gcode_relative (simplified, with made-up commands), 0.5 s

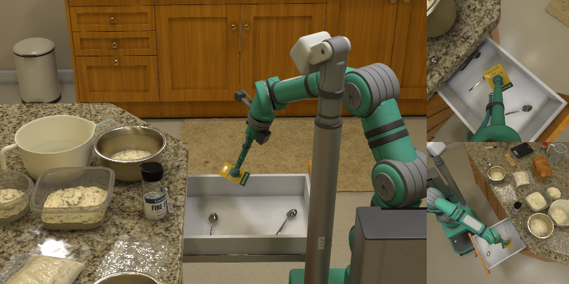R 494 328 143, 21 30 -93, 78 -62 -3, 0. Camera -1239 368 1262, 86 1 -50, 0 -100 -1

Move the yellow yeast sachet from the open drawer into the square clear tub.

G91 G1 X-0.7 Y9.8 Z58.4 A9.7 B-7.1 C-0.7 S0.0
